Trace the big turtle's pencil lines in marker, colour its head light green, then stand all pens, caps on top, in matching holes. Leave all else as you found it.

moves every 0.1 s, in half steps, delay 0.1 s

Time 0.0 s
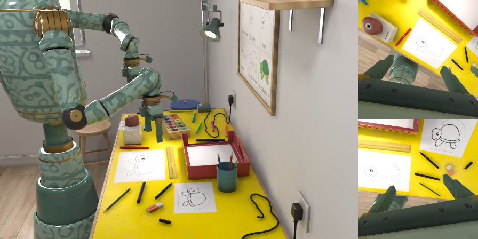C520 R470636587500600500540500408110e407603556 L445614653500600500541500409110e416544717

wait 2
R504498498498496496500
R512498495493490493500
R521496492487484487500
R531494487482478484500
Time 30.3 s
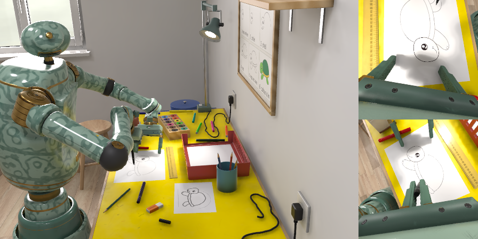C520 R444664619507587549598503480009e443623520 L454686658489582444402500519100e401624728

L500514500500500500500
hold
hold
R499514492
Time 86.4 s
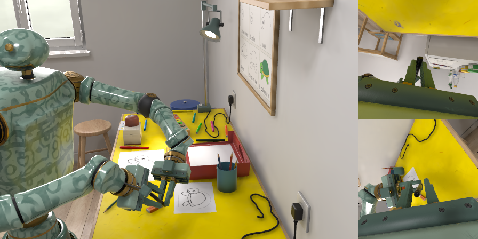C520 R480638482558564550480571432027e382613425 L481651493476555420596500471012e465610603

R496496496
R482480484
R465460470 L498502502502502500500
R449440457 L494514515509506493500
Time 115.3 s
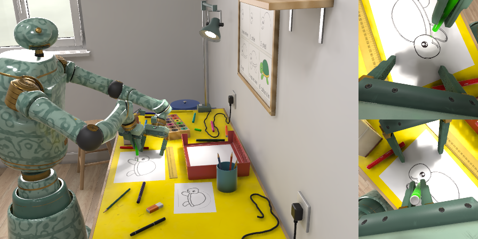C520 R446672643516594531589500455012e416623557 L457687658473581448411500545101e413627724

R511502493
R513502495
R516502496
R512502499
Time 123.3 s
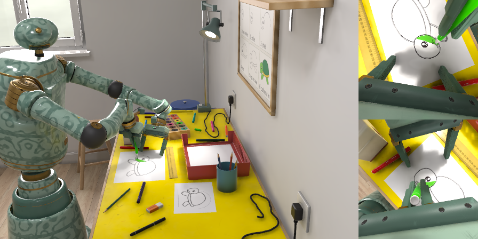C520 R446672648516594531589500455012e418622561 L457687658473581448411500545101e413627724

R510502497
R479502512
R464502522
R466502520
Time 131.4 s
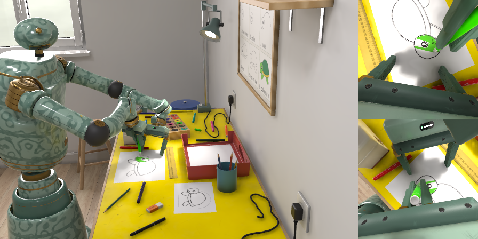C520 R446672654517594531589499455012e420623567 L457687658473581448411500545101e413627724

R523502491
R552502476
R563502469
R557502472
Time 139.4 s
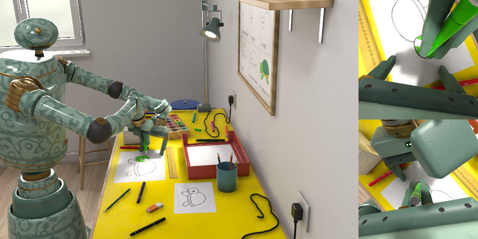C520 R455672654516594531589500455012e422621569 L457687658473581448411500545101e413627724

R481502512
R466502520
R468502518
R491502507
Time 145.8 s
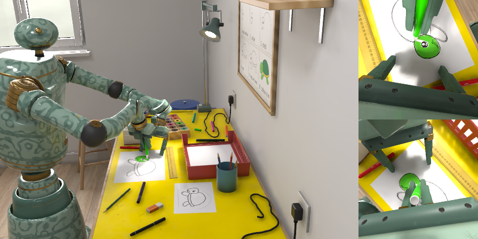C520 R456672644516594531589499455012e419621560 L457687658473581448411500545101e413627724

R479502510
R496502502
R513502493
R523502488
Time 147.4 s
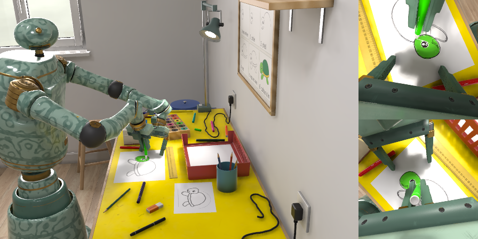C520 R455672643516594531589499455012e418621559 L457687658473581448411500545101e413627724

R477502511
R494502503
R513502493
R527502485
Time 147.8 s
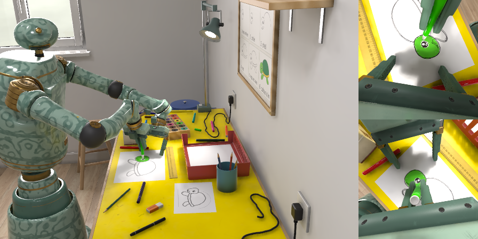C520 R452672644516594531589500455012e418621559 L457687658473581448411500545101e413627724

R525502485
R506502497
R485502508
R473502513
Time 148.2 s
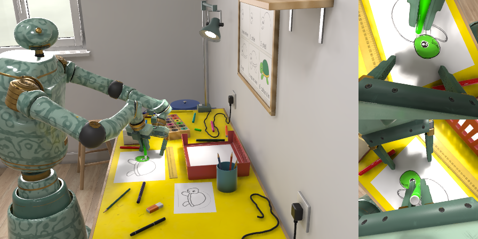C520 R455672643516594531589499455012e418621559 L457687658473581448411500545101e413627724

R471502513
R483502508
hold
hold
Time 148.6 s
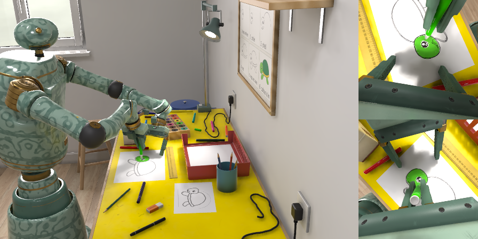C520 R450672645516594531589499455012e418621559 L457687658473581448411500545101e413627724

hold
R502476500 L499484506502498500500
R504446500502506500500 L500454514504496502500e505468532
R512414495508520499500 L500420538511488505500
R519394486516534498500 L499408566517478508500
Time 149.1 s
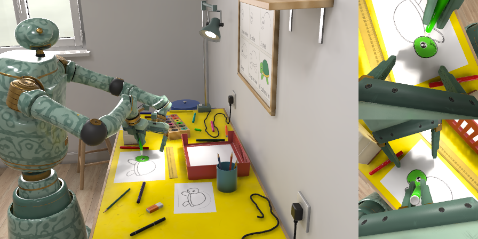C520 R451664644518593532587500451012e419618558 L458680660474582450410497543101e413624727

R526388481524546501500 L499416589521468512500
R532386480530554503500 L499428605524462516500
R534384480534556502500 L500436615526458515500
R534384478536554502500 L501442619526458515500
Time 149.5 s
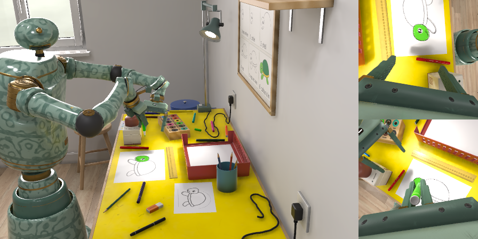C520 R457639640530586541564513425012e419607551 L458662680478588458403484517101e412611744

R532390478537550504500 L499452621526456515500
R528402481535544504500 L499460625528454513500
R521426486527532505500 L502468629529452511500
R515448490521522504500 L500476631527450509500e466456544
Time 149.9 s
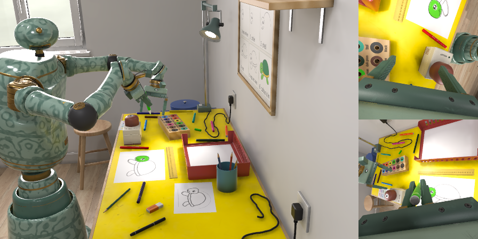C520 R463616636544575549534537413012e416599544 L458653707482593469405475479101e405599757

R508474495510512501500 L500486631527448507500
R502492498 L500494633527446505500
L500506633526446503500
L502516631525448503500
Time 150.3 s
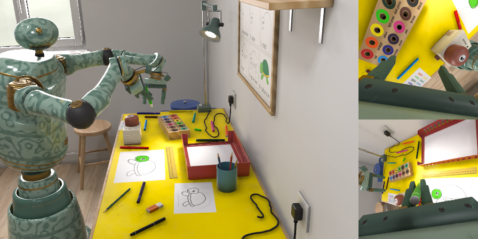C520 R465611635547572551527543414012e416596543 L458650736488598482423479439101e397592766

L501524627522448502500
L501534625524448497500
L500544617522452496500
L499548603518458496500
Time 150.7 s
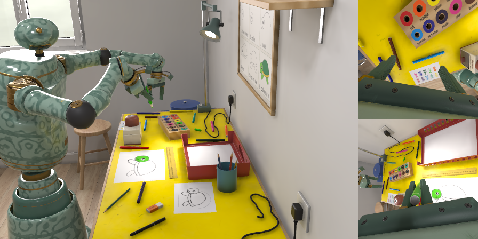C520 R465611635547572551527543414012e416596543 L458657763492600494454491412101e391593771

L500544574514470497500
L501536546510482495500
L500520520504492498500
L501506506
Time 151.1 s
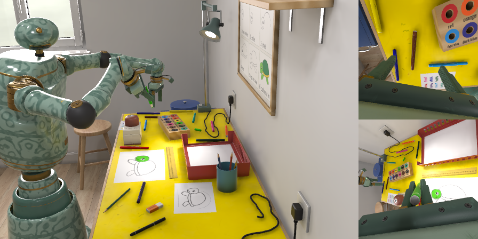C520 R465611635547572551527543414012e416596543 L458666778495600501472500404101e390597772

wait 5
R498500500
hold
hold
hold
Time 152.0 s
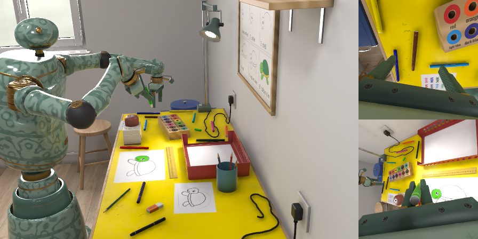C520 R465611635547572551527543414012e416596543 L458666778495600501472500404101e390597771

R498498498 B502500494
B506501485
R500500498 L500500498 B511502474
B514502466
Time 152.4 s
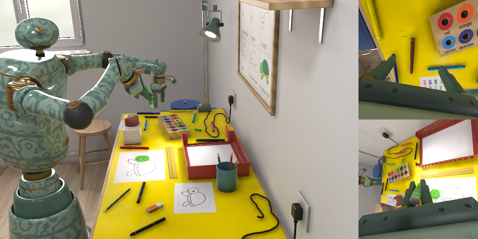C520 R466611631549572549524543413012e414596541 L464666774495600502469500405101e394597770

B517503458
B519503453
B521503450
B520503451
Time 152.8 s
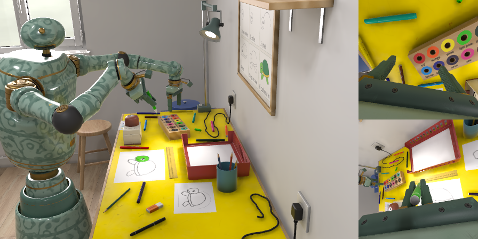C520 R470611614555572542513543410012e408596532 L487666756495600502457500410101e416597762

B519503452
B518502455
B516502462
B512502471
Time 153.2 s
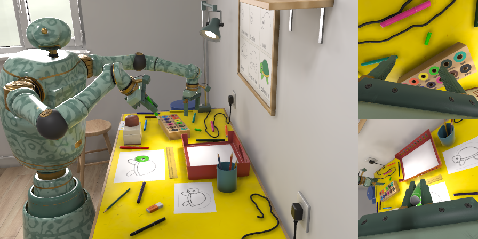C520 R472611595560572534500543410012e399596523 L510666733495600503445500417101e441597749

B508502480
L496498502500498498500 B503501491
hold
hold
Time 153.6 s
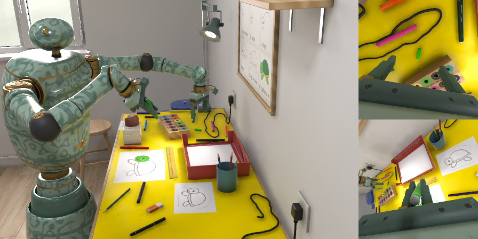C520 R473611588562572531495543410012e394596519 L516666725496600503441500419101e451597742

hold
hold
L498522500500500500460
L496548500500500500460
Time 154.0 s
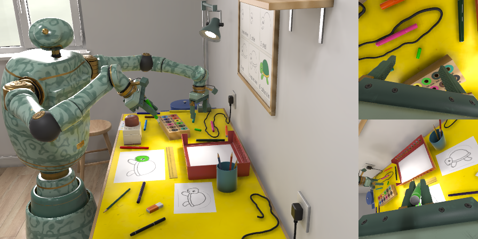C520 R472611588562572531495543410012e394596519 L516667725496600503441500419100e450597743

L496564500500500500460
L496566500500500500467
L494560501
L496550500
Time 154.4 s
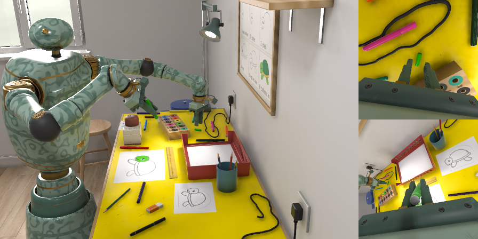C520 R472611589562572531495543410012e394596519 L515681725495600503441500419027e451603740

L496534502
L498520500
L500508500
hold
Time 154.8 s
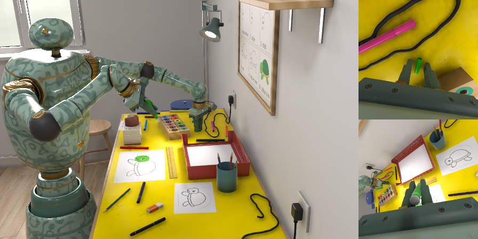C520 R472611589562572531495543410012e394596519 L515688725496600503441500419027e451607738

hold
L498498502500500500473
hold
hold
hold
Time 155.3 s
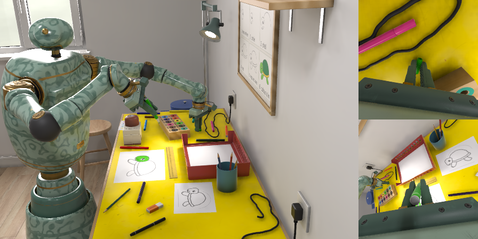C520 R472611589562572531495543410012e394596519 L515688726496600503441500419011e451608738

R500502502 L500494498
R507518505 L500472496500498500500
R515538510 L497446490498496500500
R522556518 L492428461490484501500
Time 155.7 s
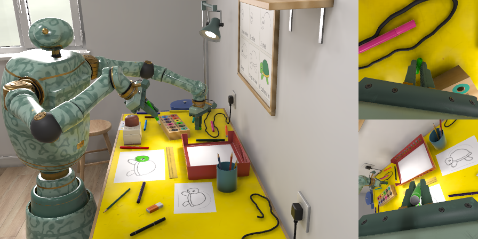C520 R474614589562572531495543410012e395598520 L515684725496600503442500418011e451606739

R524566522 L482420429482470502500e492458521
R520556520 L476432404474458505500e496466515
R512538515500502498500 L470450389469452509500e497480508
R505520510 L467460377467448512500
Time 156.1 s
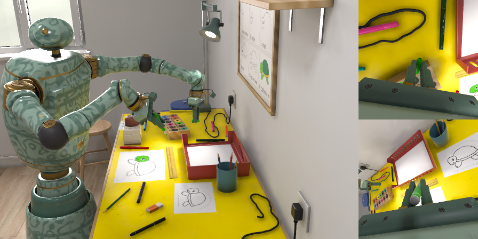C520 R479627594562572531495543410012e398605523 L511669708495599487464487408011e449599744

L466464375467446516500
L466464373466448518500
R498498500 L466468375466450522500
L467472377467450526500
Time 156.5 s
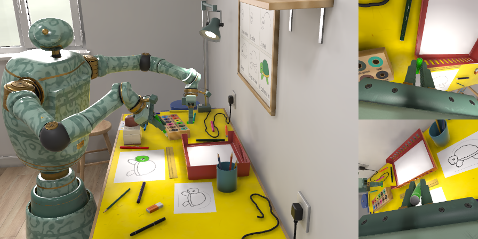C520 R479629594562572531495543410012e399607524 L504661681494592462504462407011e450597744

L466472373467450528500e510502483
L466474371467452532500e512504479
L466476373465454534500e515512472
L466482375466458538500e517520468
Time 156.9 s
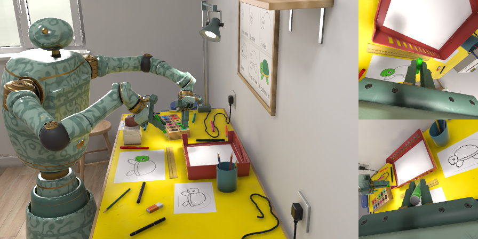C520 R479629594562572531495543410012e399607524 L497655654493579439546448428011e452598740

L466482373466460540500e518524462
L466486375466462542500e517528456
L467486377466464544500
L467492383469468546500
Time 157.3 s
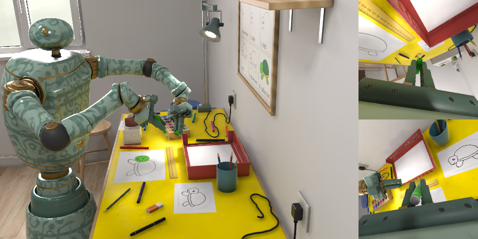C520 R479629594562572531495543410012e399607524 L490652627493559420578454459011e456602732

L471496395470474541500
L477500418477480533500
L484504443484486524500
L491504471491494513500
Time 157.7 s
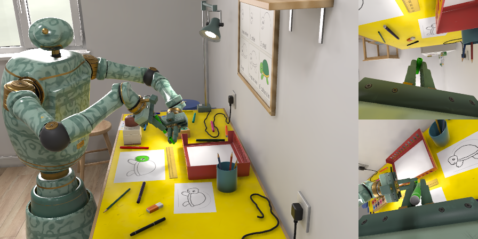C520 R479629594562572531495543410012e399607524 L485651606494541409594472481011e458611721

hold
hold
hold
hold
R503508506
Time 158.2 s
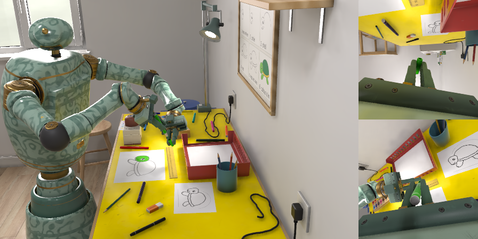C520 R479629594562572531495543410012e399607524 L484652604494539408595475483011e458614718

R505518512
R507520513
R505518510
R505516508
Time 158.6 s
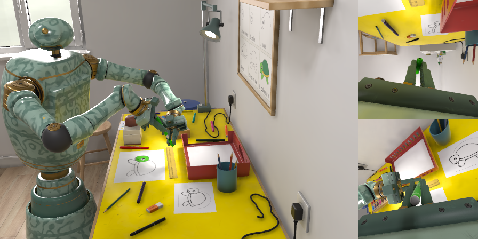C520 R480632596562572531495543410012e400609526 L484652604494539408595475483011e458614718

R503514508
R501508506
R500502502
hold
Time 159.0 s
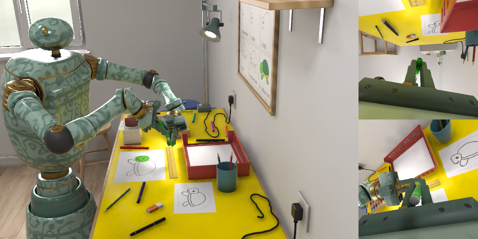C520 R481635598562572531495543410012e401611527 L484652604494539408595475483011e458614718

hold
R502510504
R505520510
R507520511
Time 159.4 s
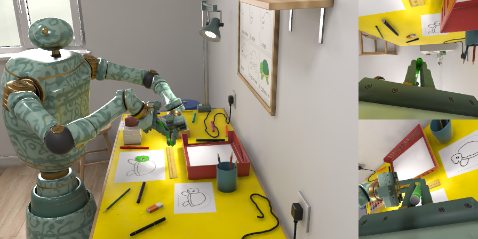C520 R482637598562572531495543410012e401611528 L484652604494539408595475483011e458614718

R505518510 L500498500
R503518510
R505522512
R505524512
